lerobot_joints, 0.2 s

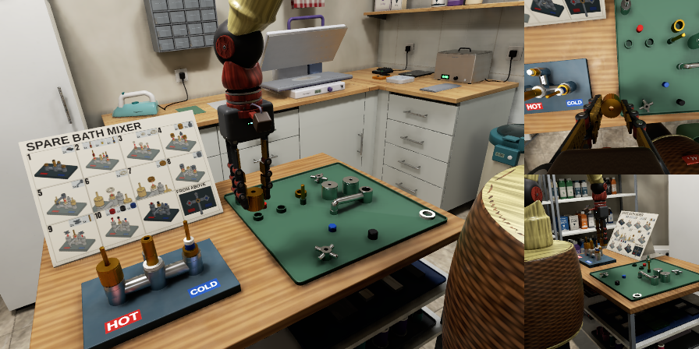R joints -28 16 33 96 -1 34 36, 500 250 171, 0 -1 -100, -13 -99 1, 38. Torso joints 371. Base. Camera -20 533 486, 78 -46 -42, -54 -84 -7
{"j1.pos": -28.2, "j2.pos": 16.2, "j3.pos": 33.4, "j4.pos": 96.1, "j5.pos": -0.6, "j6.pos": 34.0, "j7.pos": 36.4, "grip.pos": 29, "t1.pos": 371.0, "forward.pos": 0.0, "left.pos": 0.0, "turn_left.pos": 0.0}

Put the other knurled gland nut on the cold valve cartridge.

{"j1.pos": -31.8, "j2.pos": 19.6, "j3.pos": 30.8, "j4.pos": 90.8, "j5.pos": 0.3, "j6.pos": 38.3, "j7.pos": 38.2, "grip.pos": 19, "t1.pos": 371.0, "forward.pos": 0.1, "left.pos": 0.1, "turn_left.pos": 0.0}
